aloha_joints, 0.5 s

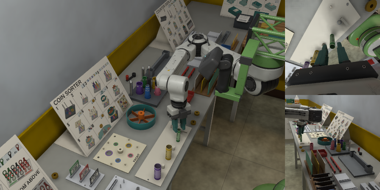R joints 33 89 -94 124 -87 82 129, 604 174 93, -10 8 -99, -62 -78 0, 29. Torso joints 334. Base. Camera 275 1164 1098, 36 -70 -62, -89 -45 -1
[0.583, 1.560, -1.644, 2.172, -1.517, 1.431, 2.249, 0.31, 0.334, 0.000, 0.000, 0.000]

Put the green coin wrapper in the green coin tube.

[0.584, 1.543, -1.672, 2.167, -1.546, 1.418, 2.245, 0.12, 0.334, 0.000, 0.000, 0.000]
